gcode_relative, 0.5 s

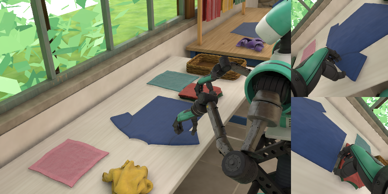R 458 -141 75, -1 -1 -100, 100 1 -1, 41, tips 15 20 124, 21 75 125, 4 77 125, -12 75 122, -27 77 110. L 399 186 61, 0 -1 -100, -100 0 0, 42, tips 15 -19 125, 21 -75 126, 4 -76 125, -12 -75 122, -27 -77 109. Base. Camera -169 1319 880, 51 -74 -45, -84 -54 -7

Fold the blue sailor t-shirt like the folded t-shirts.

T1 G91 G1 X-0.2 Y16.9 Z-39.7 A0.0 B0.0 C0.0 S34.9
T1 M100 (thumb) 0.0 -0.5 0.8
T1 M100 (index) 0.0 -3.0 0.0
T1 M100 (middle) 0.0 -5.2 0.0
T1 M100 (ring) 0.0 -1.6 0.0
T2 G91 G1 X-18.0 Y-14.3 Z-20.6 A0.0 B0.0 C0.0 S28.4
T2 M100 (thumb) 0.2 -9.2 -1.9
T2 M100 (index) -0.1 6.1 -0.5
T2 M100 (middle) 0.0 2.3 -0.5
